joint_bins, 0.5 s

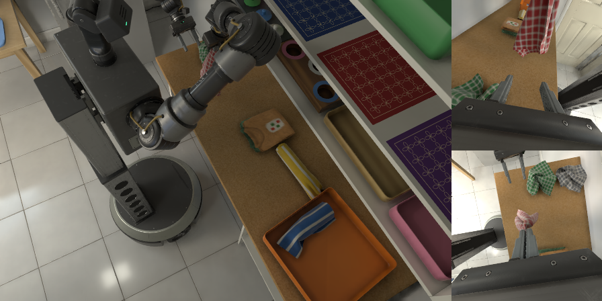R joints 133 11 -118 115 -36 20 116, 452 7 1194, 8 34 -94, 99 -9 5, 2. L joints 79 60 -106 102 -27 35 47, 472 230 991, -4 -85 -53, -100 5 0, 56. Torso joints 821. Base. Camera -63 -752 2175, 27 35 -90, 82 -57 2

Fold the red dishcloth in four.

128 128 128 127 128 129 128 0 128 128 128 127 128 128 128 131 128 128 128 128
